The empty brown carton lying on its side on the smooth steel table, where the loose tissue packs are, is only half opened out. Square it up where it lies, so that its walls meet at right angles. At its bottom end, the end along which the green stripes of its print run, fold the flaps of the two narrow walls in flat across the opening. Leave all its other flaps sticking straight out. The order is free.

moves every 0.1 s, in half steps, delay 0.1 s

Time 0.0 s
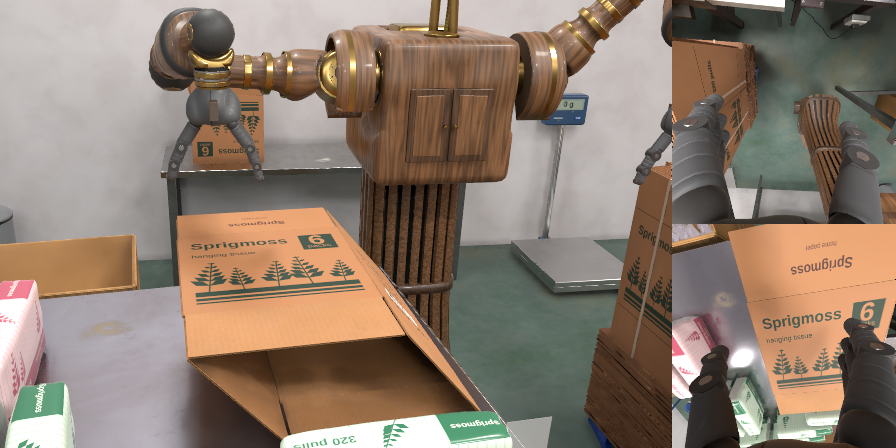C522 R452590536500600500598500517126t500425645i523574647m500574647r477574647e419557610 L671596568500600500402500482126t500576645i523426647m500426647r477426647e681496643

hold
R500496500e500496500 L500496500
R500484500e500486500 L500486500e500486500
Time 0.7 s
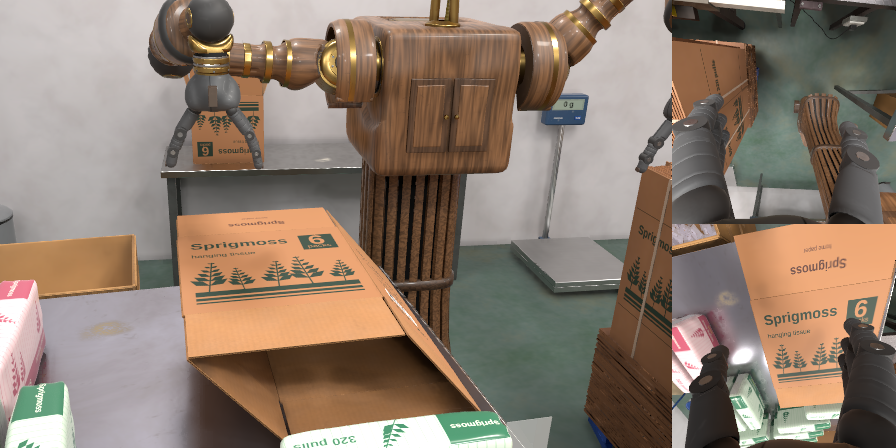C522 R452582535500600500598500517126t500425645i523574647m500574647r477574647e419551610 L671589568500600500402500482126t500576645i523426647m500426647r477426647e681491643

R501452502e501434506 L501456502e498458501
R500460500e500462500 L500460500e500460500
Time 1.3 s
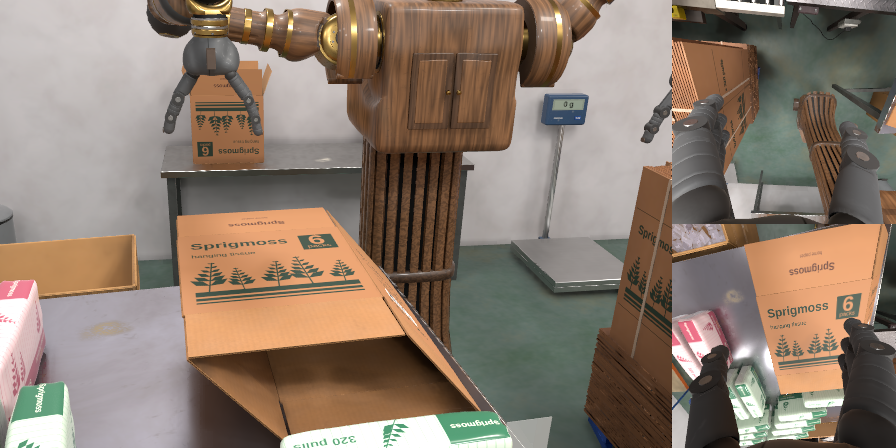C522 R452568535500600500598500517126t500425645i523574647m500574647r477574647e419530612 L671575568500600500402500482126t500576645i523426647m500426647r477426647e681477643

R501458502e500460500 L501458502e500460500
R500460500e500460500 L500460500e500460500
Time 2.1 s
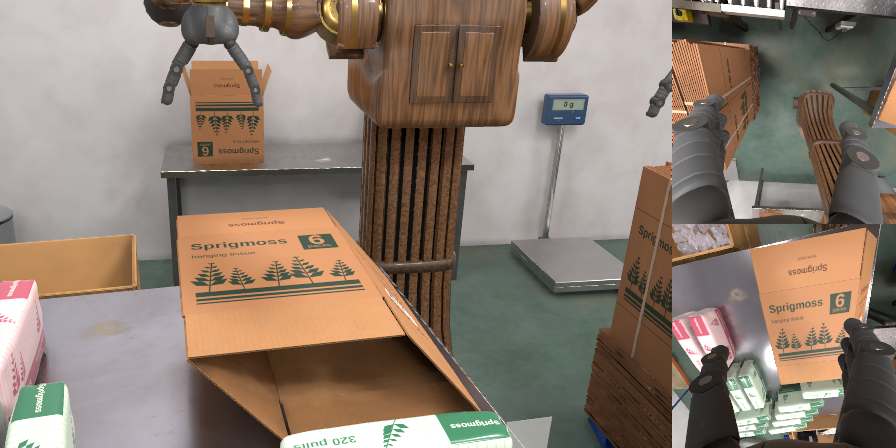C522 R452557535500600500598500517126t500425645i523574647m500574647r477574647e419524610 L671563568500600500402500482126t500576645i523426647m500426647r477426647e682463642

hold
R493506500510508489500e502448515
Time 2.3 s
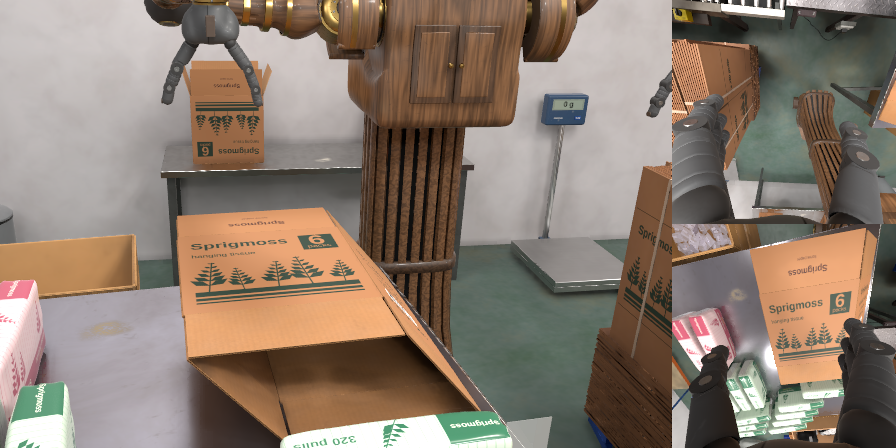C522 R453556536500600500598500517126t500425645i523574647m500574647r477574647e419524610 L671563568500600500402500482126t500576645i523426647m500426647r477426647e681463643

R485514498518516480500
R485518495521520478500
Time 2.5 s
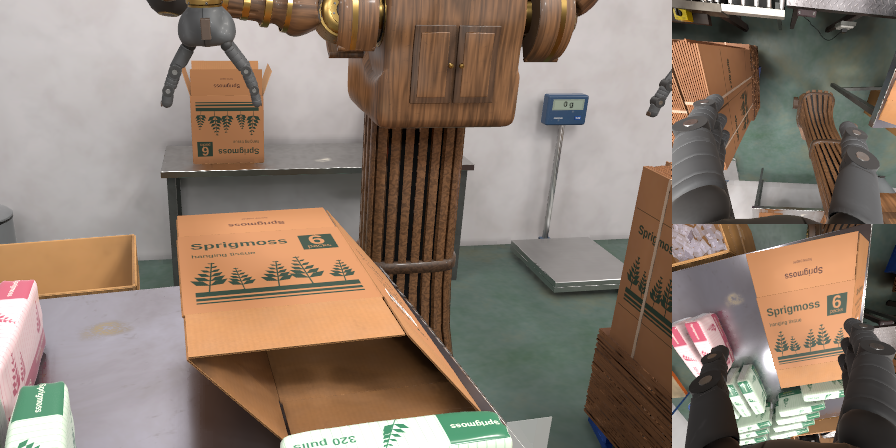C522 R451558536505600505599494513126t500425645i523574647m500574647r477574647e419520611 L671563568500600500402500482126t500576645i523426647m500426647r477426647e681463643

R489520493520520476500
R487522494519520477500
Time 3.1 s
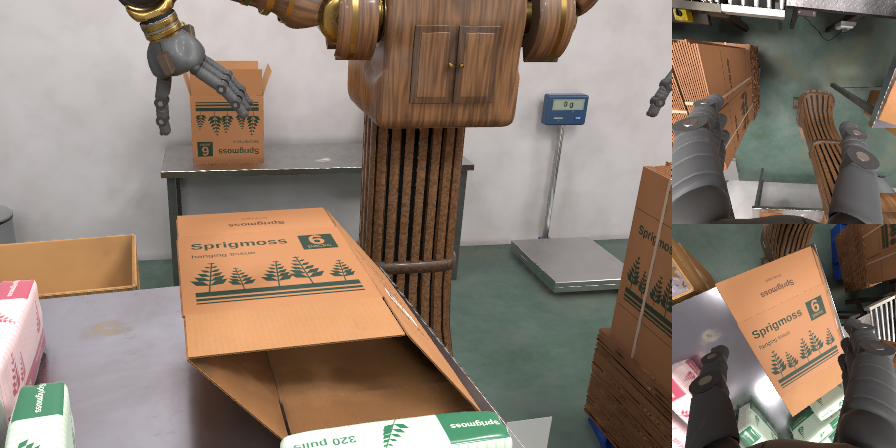C522 R448566534536591522593466487126t500425645i523574647m500574647r477574647e422507607 L671563568500600500402500482126t500576645i523426647m500426647r477426647e681463643

R487532501518520475500
R486532504518520475500
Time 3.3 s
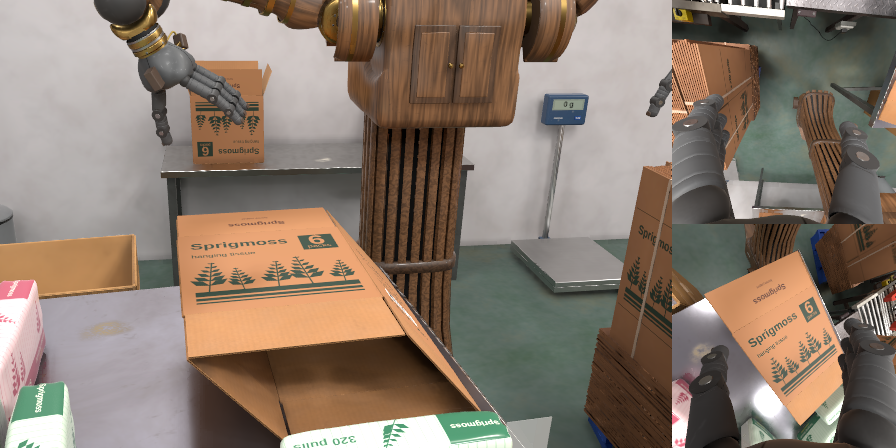C522 R447570534546585525588459477126t500425645i523574647m500574647r477574647e423508605 L671563568500600500402500482126t500576645i523426647m500426647r477426647e681463643

R488532507517520473500
R487534510515520474500
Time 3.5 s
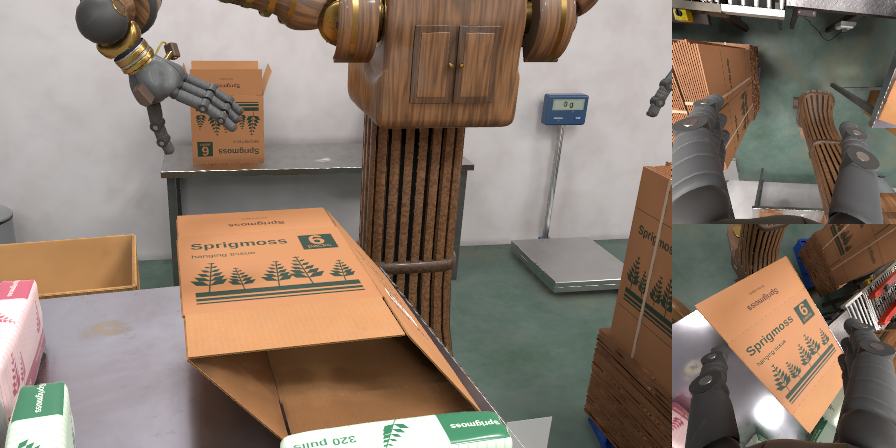C522 R446573535557578527581452467126t500425645i523574647m500574647r477574647e423510603 L671563568500600500402500482126t500576645i523426647m500426647r477426647e681463643

R485534514515520474500
R484534517514520473500
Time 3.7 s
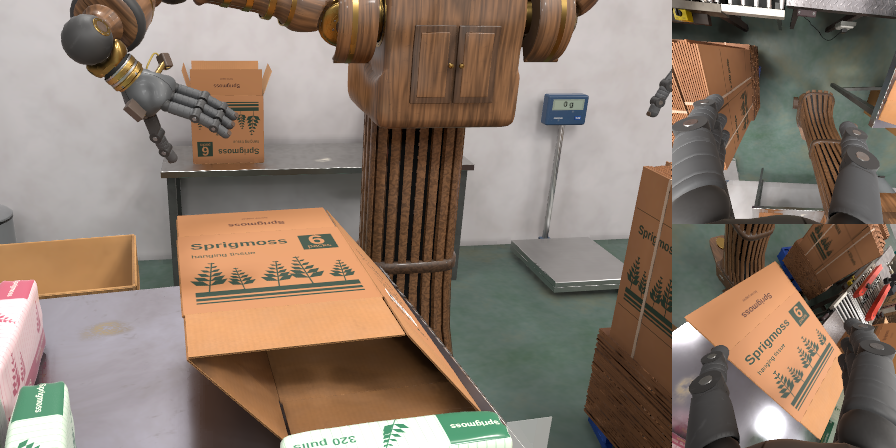C522 R444577536566570526573446458126t500425645i523574647m500574647r477574647e423513602 L671563568500600500402500482126t500576645i523426647m500426647r477426647e681463643

R484536519512520474500
R484538524512520474500
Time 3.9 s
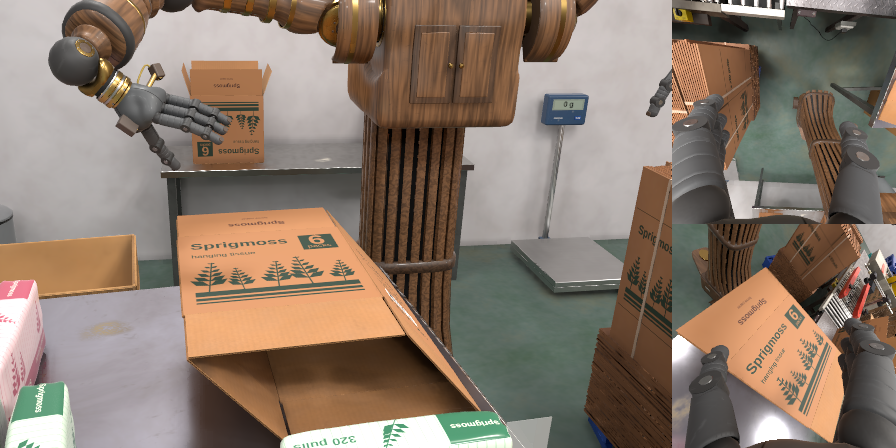C522 R443581538575561524564441450126t500425645i523574647m500574647r477574647e422517602 L671563568500600500402500482126t500576645i523426647m500426647r477426647e681463643

R483536529511520472500
R482538532509522473500
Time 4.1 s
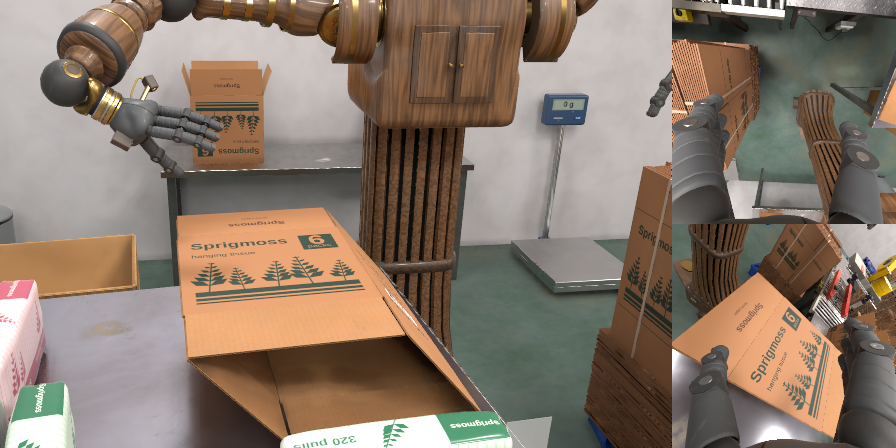C522 R441585540583552520553438442126t500425645i523574647m500574647r477574647e421521603 L671563568500600500402500482126t500576645i523426647m500426647r477426647e681463643

R483540534509522473500e488562533
R483540537509520473500e493552528
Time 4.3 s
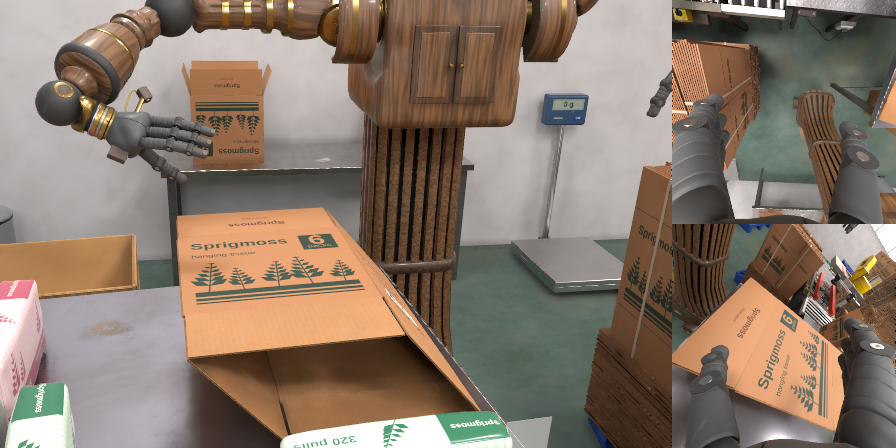C522 R439589544590542514541435436126t500425645i523574647m500574647r477574647e419529607 L671563568500600500402500482126t500576645i523426647m500426647r477426647e681463643

R481538535510520475500e496566535
R483536534510520475500e498566539
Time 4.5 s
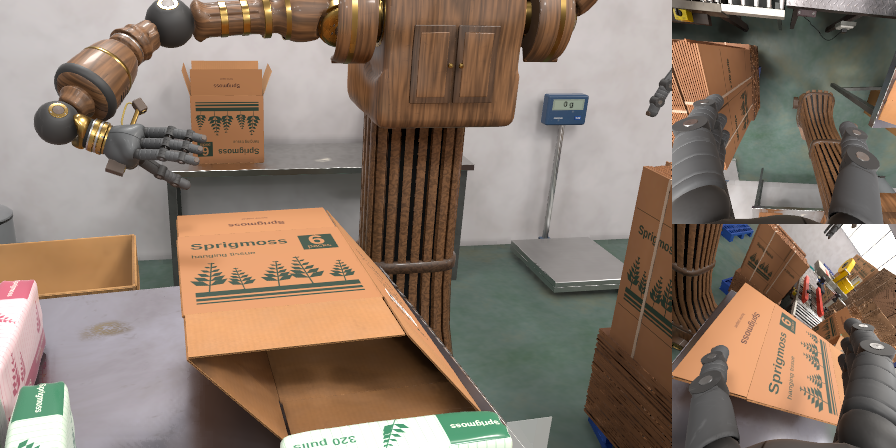C522 R437593548594532508529434431126t500425645i523574647m500574647r477574647e419535610 L671563568500600500402500482126t500576645i523426647m500426647r477426647e681463643

R483532537510520475500e501550532
R479530539511522477500e502534529
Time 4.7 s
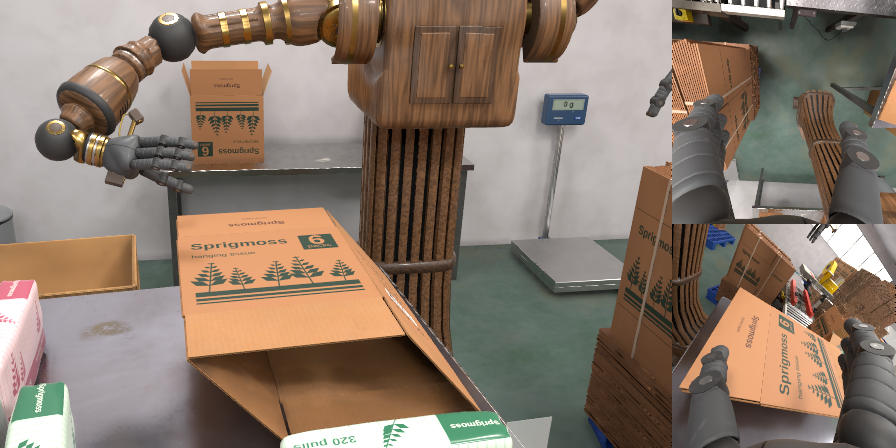C522 R435597551597522502516434426126t500425645i523574647m500574647r477574647e419543614 L671563568500600500402500482126t500576645i523426647m500426647r477426647e681463643

R477528540510524478500
R477526542511524479500
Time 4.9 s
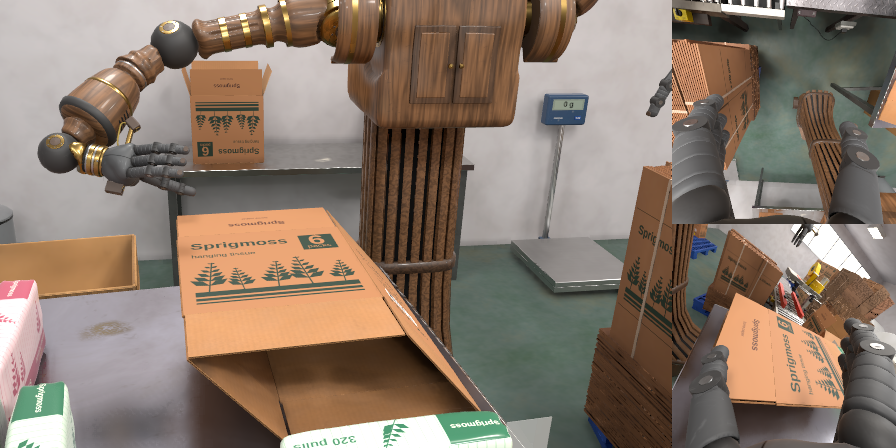C522 R433600555599514494504437423126t500425645i523574647m500574647r477574647e419547617 L671563568500600500402500482126t500576645i523426647m500426647r477426647e681463643

R478528544512526481500
R481534545508528483500
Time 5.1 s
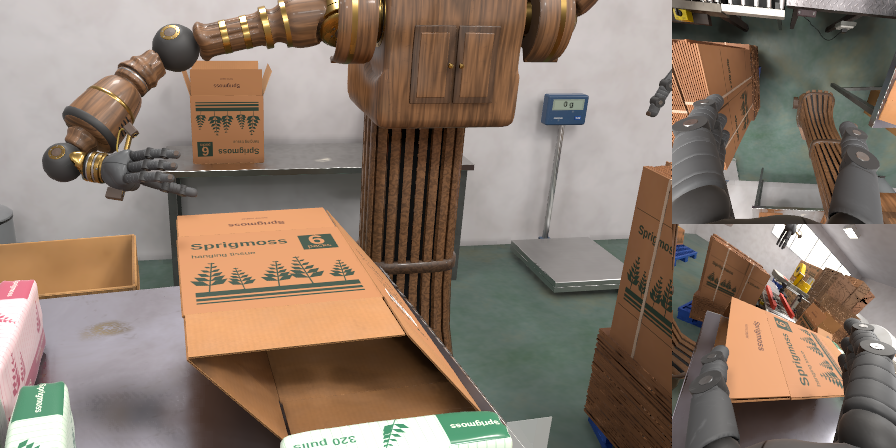C522 R430603560599506484491440420126t500425645i523574647m500574647r477574647e419549621 L671563568500600500402500482126t500576645i523426647m500426647r477426647e681463643

R486540542506530487500
R488544538507532489500
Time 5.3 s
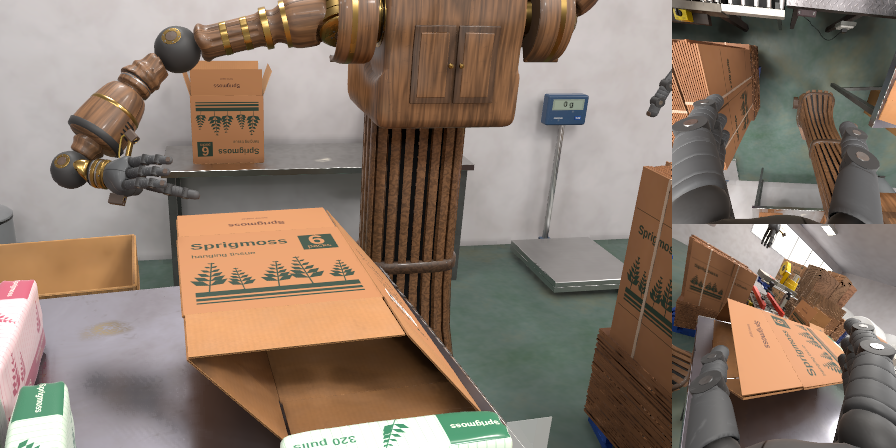C522 R428607564596501473478443420126t500425645i523574647m500574647r477574647e418550625 L671563568500600500402500482126t500576645i523426647m500426647r477426647e681463643

R491546536505532490500
R495550534504532491500
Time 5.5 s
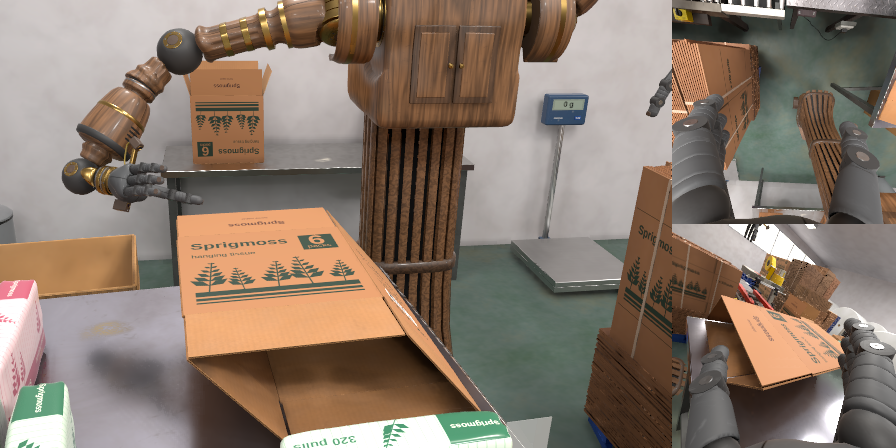C522 R427612568592498461466447422126t500425645i523574647m500574647r477574647e419552629 L671563568500600500402500482126t500576645i523426647m500426647r477426647e681463643

R497550530505532492500
R499548529505534492500
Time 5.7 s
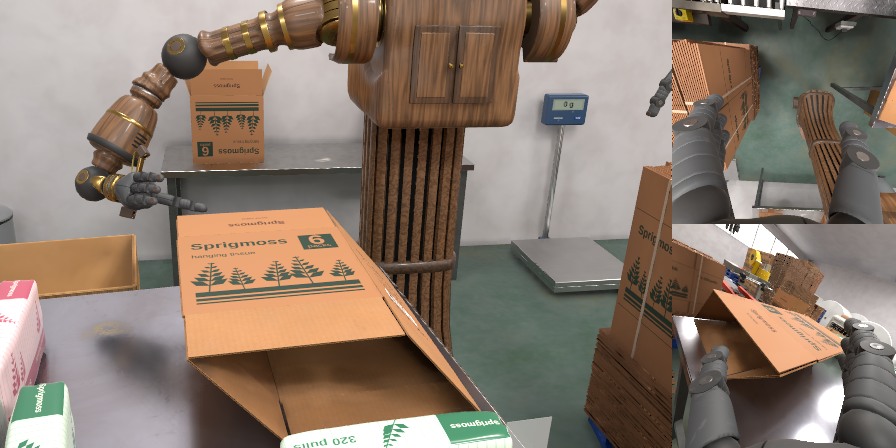C522 R426618572586495450455449427126t500425645i523574647m500574647r477574647e420555635 L671563568500600500402500482126t500576645i523426647m500426647r477426647e681463643

R499548529505534492500
R501546528505534492500
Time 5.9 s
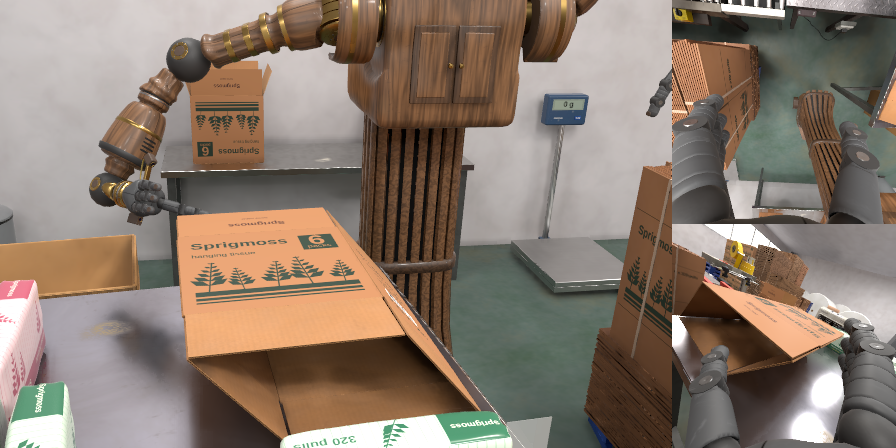C522 R426623575579493439444452433126t500425645i523574647m500574647r477574647e421558641 L671563568500600500402500482126t500576645i523426647m500426647r477426647e681463643

R502546527506534494500
R507546526506534494500
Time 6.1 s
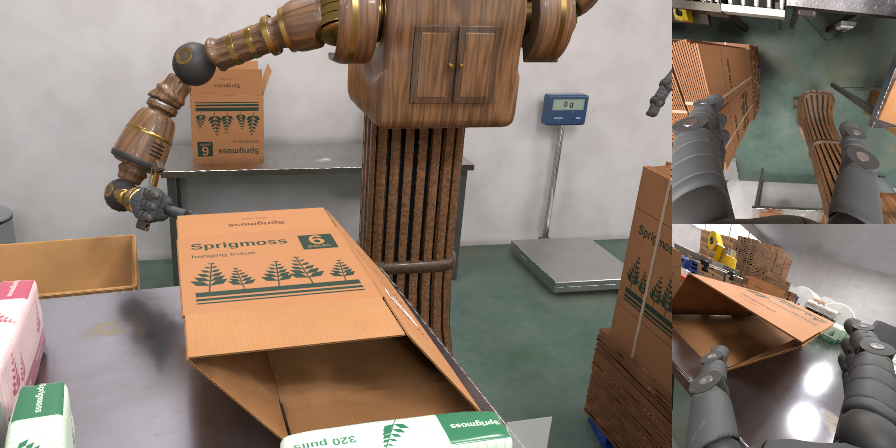C522 R426628577570492429434455440126t500425645i523574647m500574647r477574647e423561647 L671563568500600500402500482126t500576645i523426647m500426647r477426647e681463643

R510544524505532492500
R517544520506532491500
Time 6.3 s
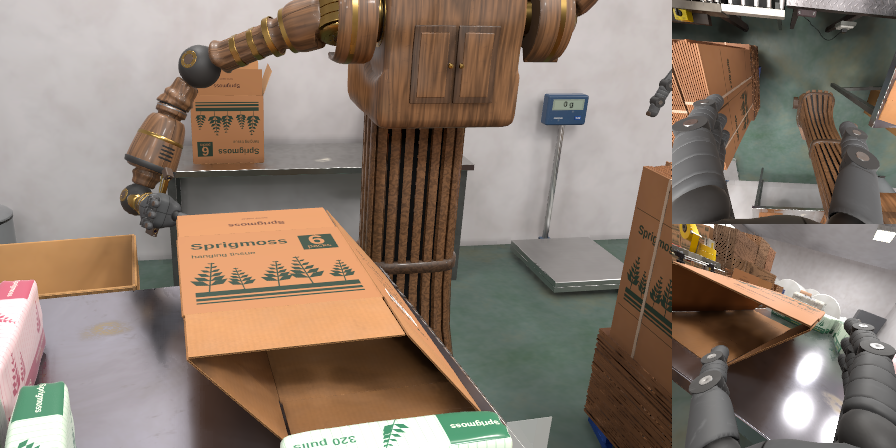C522 R426633580560492420425458448126t500425645i523574647m500574647r477574647e425563652 L671563568500600500402500482126t500576645i523426647m500426647r477426647e681463643

R526546515506534491500
R533548512506534491500
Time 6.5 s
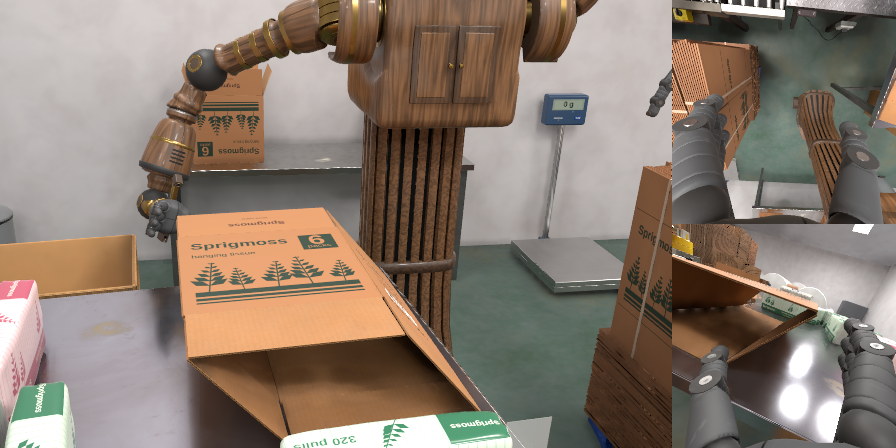C522 R428638582549492413418462457126t500425645i523574647m500574647r477574647e427566658 L671563568500600500402500482126t500576645i523426647m500426647r477426647e681463643

R540546508506532491500
R544546506506532491500
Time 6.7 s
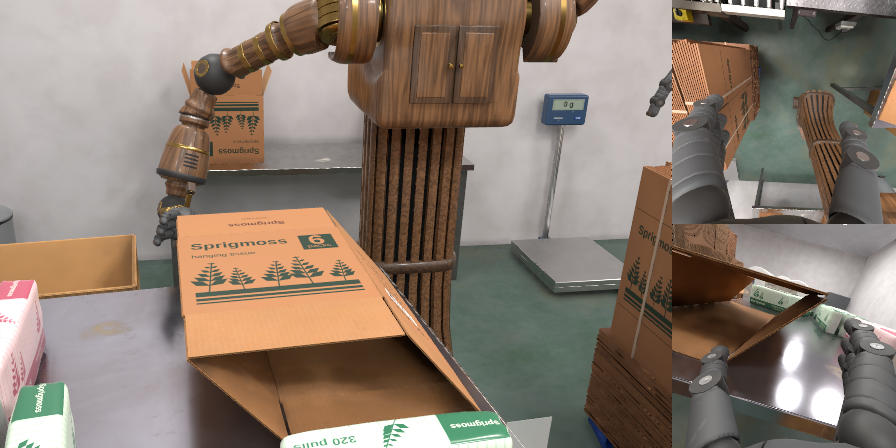C522 R432644583537492407412466467126t500425645i523574647m500574647r477574647e431569664 L671563568500600500402500482126t500576645i523426647m500426647r477426647e681463643

R544542506506530491500
R528524504504518495500
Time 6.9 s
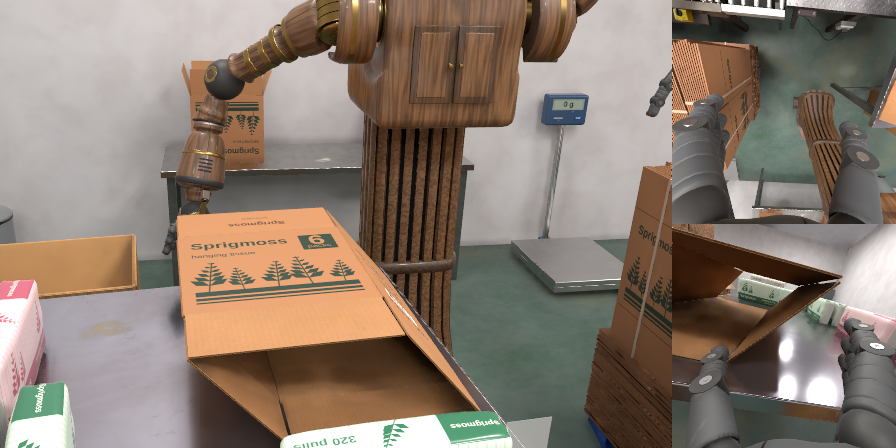C522 R437649583525493403407470478126t500425645i523574647m500574647r477574647e436573669 L671563568500600500402500482126t500576645i523426647m500426647r477426647e681463643

hold
hold
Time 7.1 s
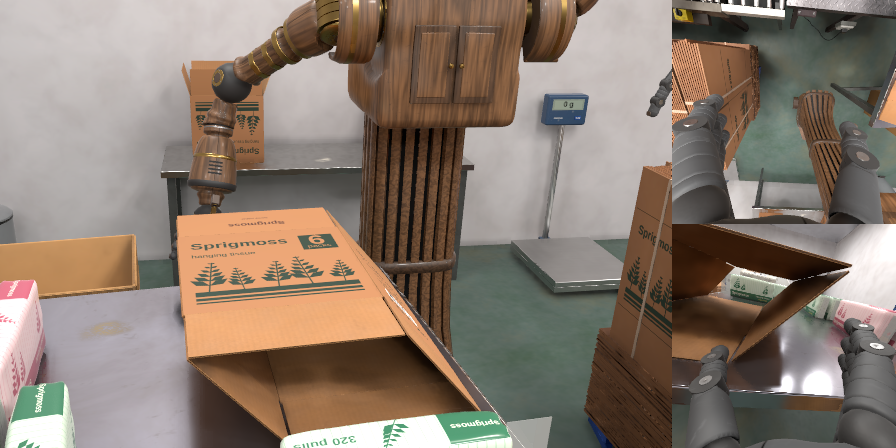C522 R439651584520494402406471483126t500425645i523574647m500574647r477574647e440576673 L671563568500600500402500482126t500576645i523426647m500426647r477426647e681463643

hold
hold
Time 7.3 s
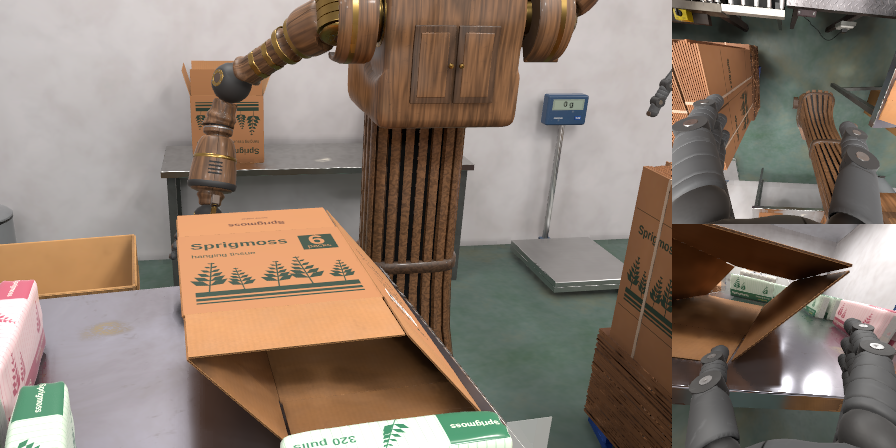C522 R439651584520494402406471482126t500425645i523574647m500574647r477574647e440576673 L671563568500600500402500482126t500576645i523426647m500426647r477426647e681463643

R508498471
R516496441501500502500
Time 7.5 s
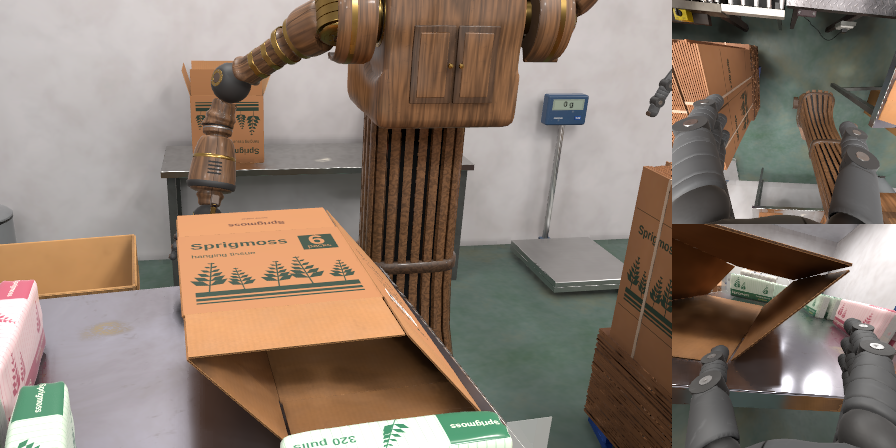C522 R439651583520495402406471482126t500425645i523574647m500574647r477574647e440576673 L671563568500600500402500482126t500576645i523426647m500426647r477426647e681463643

R520494425500500504500 L500500500
R517496424498500508500
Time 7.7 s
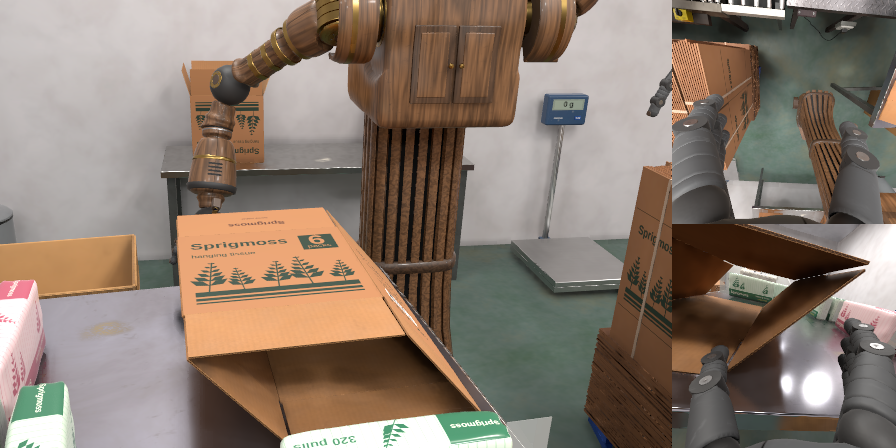C522 R441650575520495402406470482126t500425645i523574647m500574647r477574647e439577670 L671563568500600500402500482126t500576645i523426647m500426647r477426647e681463643

R512496436496502512500
R510496454498502515500
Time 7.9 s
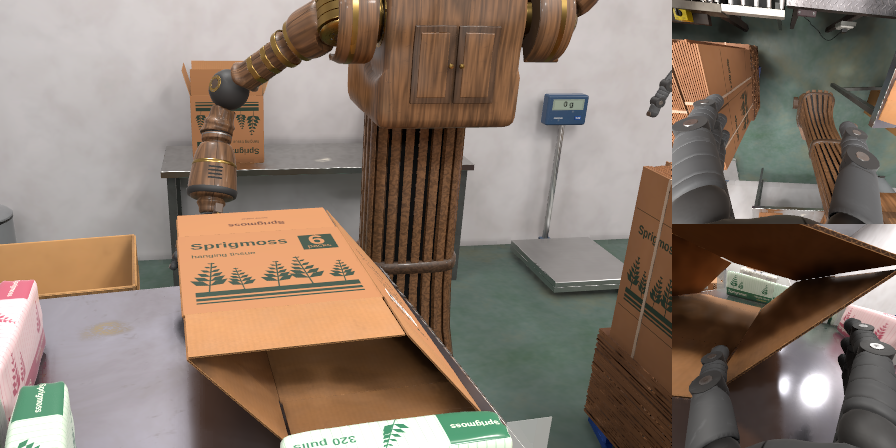C522 R443650566520494402407467483126t500425645i523574647m500574647r477574647e439579667 L671563568500600500402500482126t500576645i523426647m500426647r477426647e681463643

R507496472497502518500
R504496483495500522500
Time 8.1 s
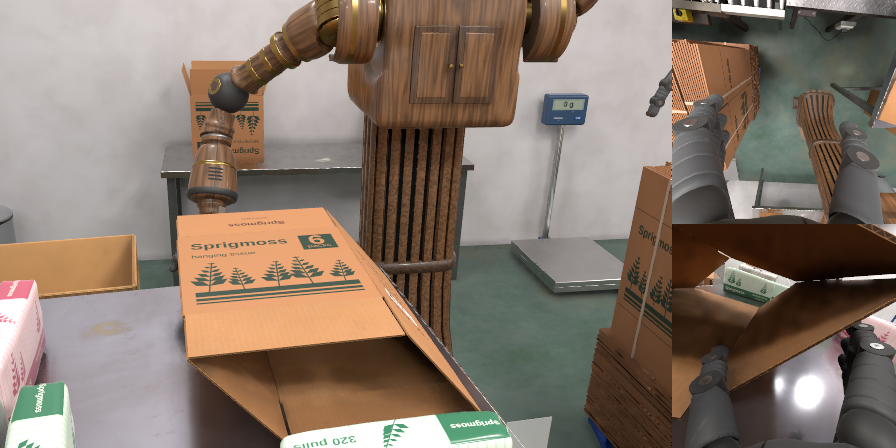C522 R444650562520494402410461484126t500425645i523574647m500574647r477574647e439580665 L671563568500600500402500482126t500576645i523426647m500426647r477426647e681463643

R505496492496500524500
R508492498497502525500
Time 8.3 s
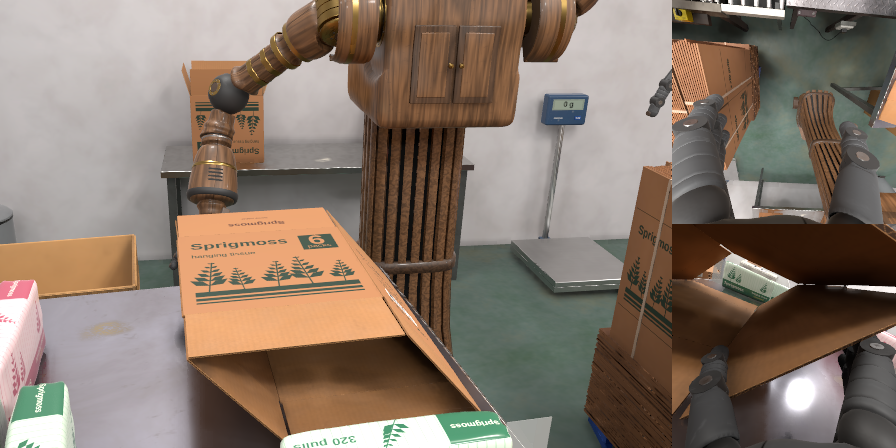C522 R444649561520494402413452485126t500425645i523574647m500574647r477574647e439581664 L671563568500600500402500482126t500576645i523426647m500426647r477426647e681463643

R515486502494502529500
R523480507491500531500
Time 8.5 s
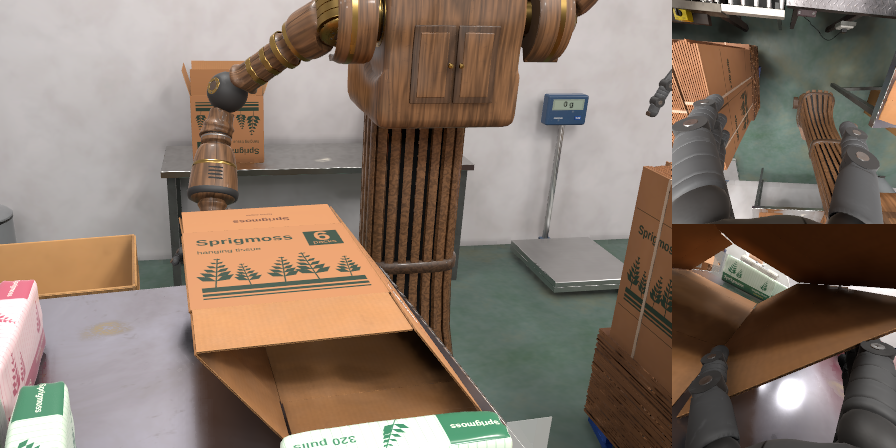C522 R446648561520495402418444486126t500425645i523575646m500574647r477574647e438580665 L671563568500600500402500482126t500576645i523426647m500426647r477426647e681463643

R527478509490498534500
R529480508490498534500
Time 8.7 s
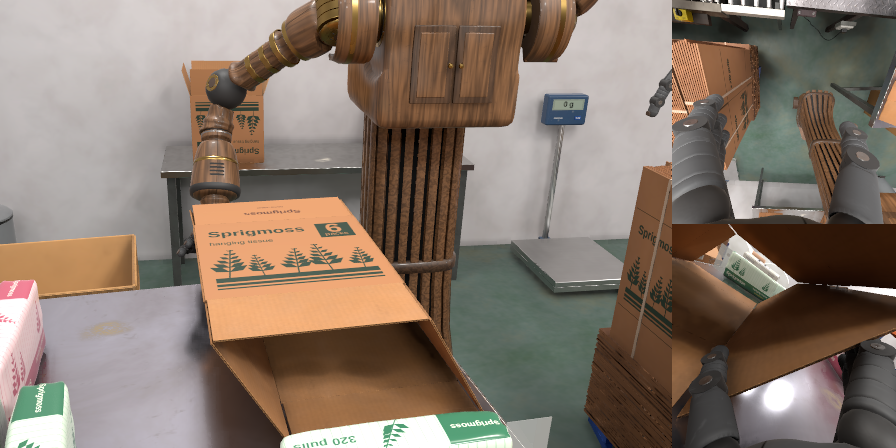C522 R448646562521494402425435488126t500425645i523575646m500574647r477574647e438578665 L671563568500600500402500482126t500576645i523426647m500426647r477426647e681463643

R528484507490500534500
R528488507492500533500i500499501
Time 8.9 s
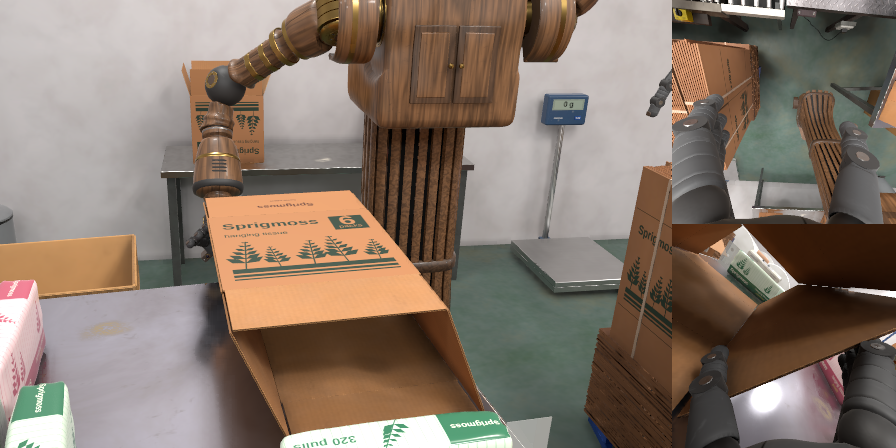C522 R452644562522493403434425490126t500425645i523575646m500574647r477574647e437577666 L671563568500600500402500482126t500576645i523426647m500426647r477426647e681463643

R528490507491498531500
R526490508491498531500i500498501
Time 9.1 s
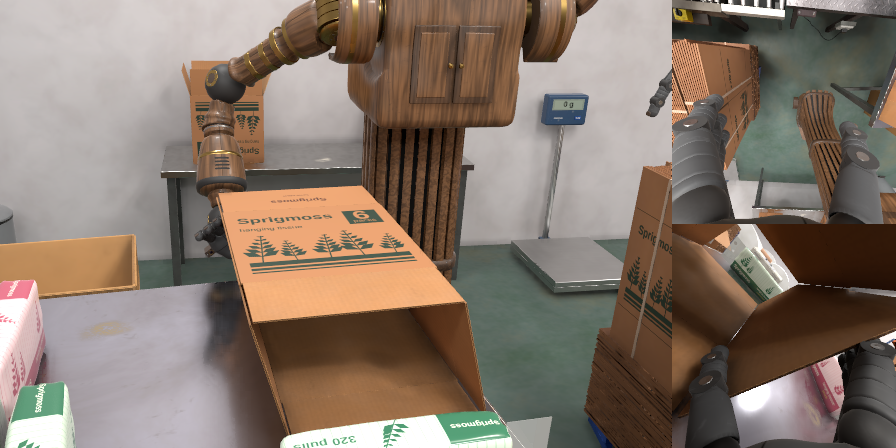C522 R455643563523493403443418492126t500425645i523575646m500574647r477574647e437576667 L671563568500600500402500482126t500576645i523426647m500426647r477426647e681463643

R526492508493500530500
R523494507493502528500
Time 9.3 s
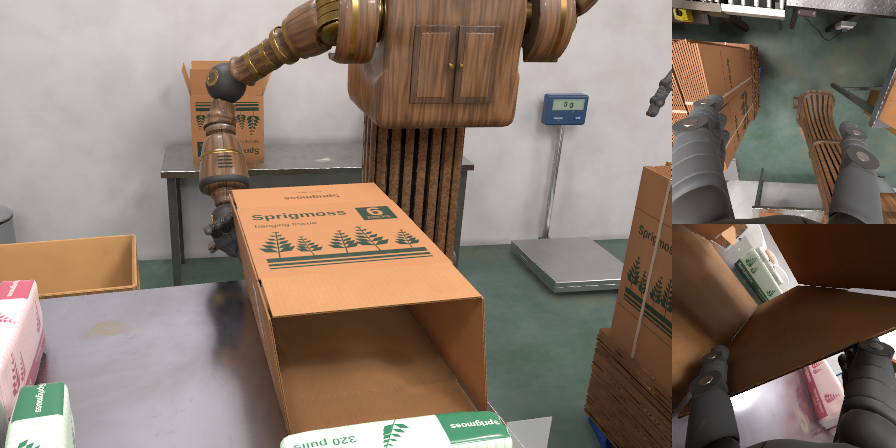C522 R458642564524493403453412495126t500424645i523575647m500574647r477574647e437575668 L671563568500600500402500482126t500576645i523426647m500426647r477426647e681463643

R514496503495500519500
Ri500498500
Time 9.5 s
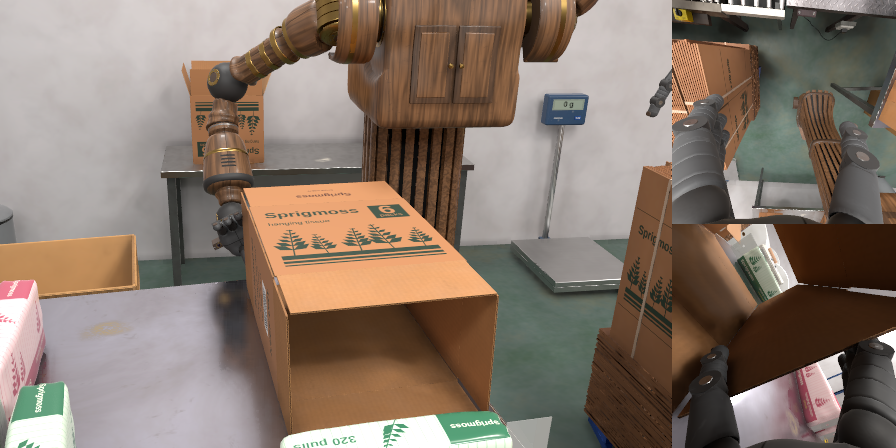C522 R460641565524493403461408497126t500424645i523574647m500574647r477574647e438575670 L671563568500600500402500482126t500576645i523426647m500426647r477426647e681463643

hold
hold
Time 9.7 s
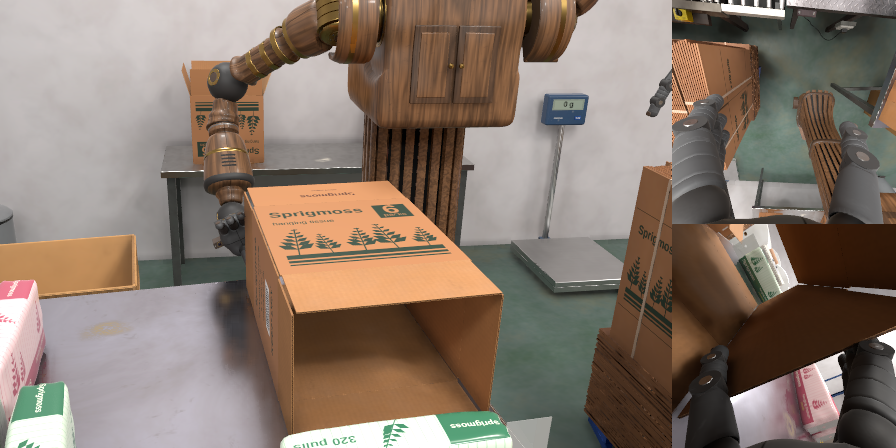C522 R460641565524493403463407497126t500424645i523573647m500574647r477574647e438575670 L671563568500600500402500482126t500576645i523426647m500426647r477426647e681463643

R499500506503500486500
R496500517508498474500i500501500
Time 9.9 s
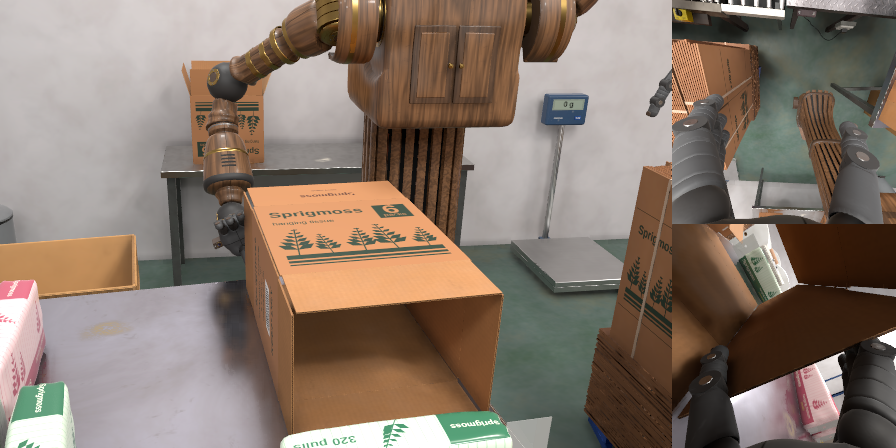C522 R460641565524493403461408497126t500424645i523572647m500574647r477574647e438575670 L671563568500600500402500482126t500576645i523426647m500426647r477426647e681463643

R491502539505498478500
R485504556503500486500i500502500
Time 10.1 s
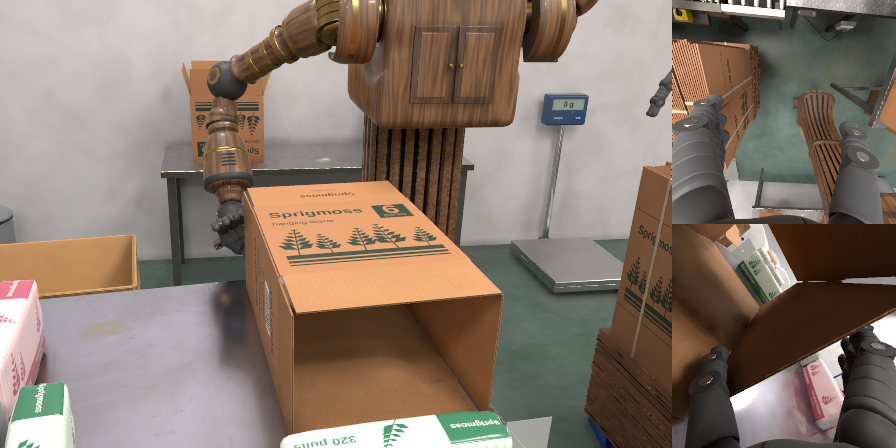C522 R459641567525493403452412494126t500424645i523573647m500574647r477574647e437574670 L671563568500600500402500482126t500576645i523426647m500426647r477426647e681463643

R482504567500500493500i500501500
R476504564
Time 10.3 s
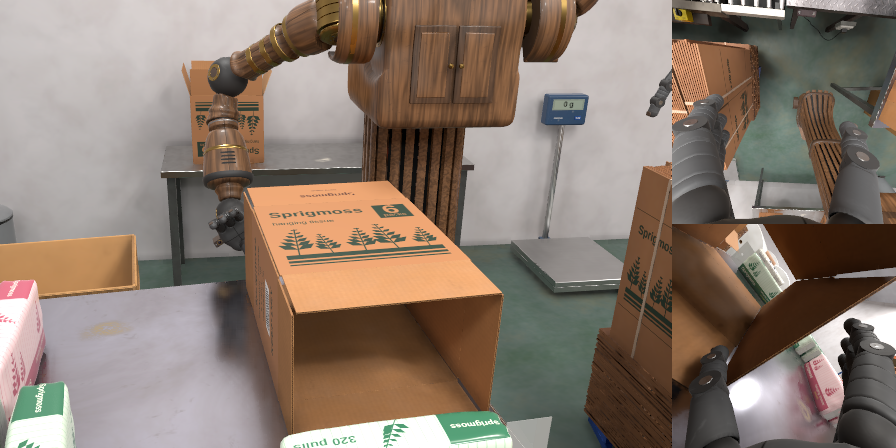C522 R458642574524493403448415493126t500424645i523574647m500574647r477574647e438572673 L671563568500600500402500482126t500576645i523426647m500426647r477426647e681463643

R449512547499500498500
R422518522500500496500
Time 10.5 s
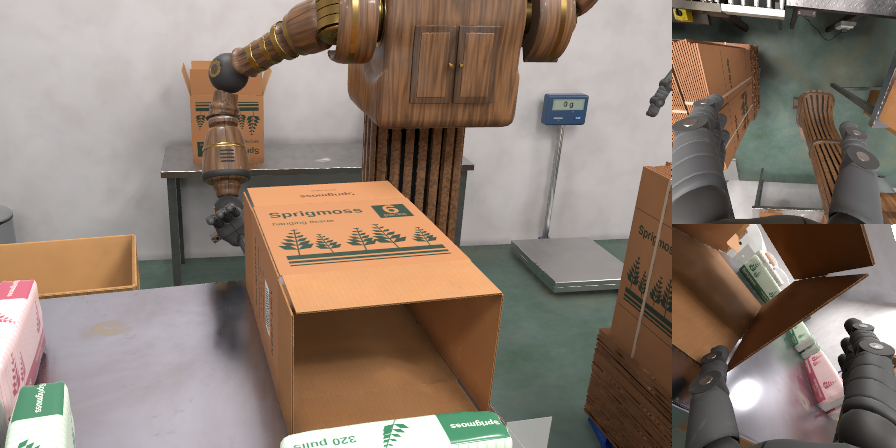C522 R454643581524493403448415493126t500424645i523574647m500574647r477574647e438570675 L671563568500600500402500482126t500576645i523426647m500426647r477426647e681463643

R414514482503500493500
R423506447506502491500
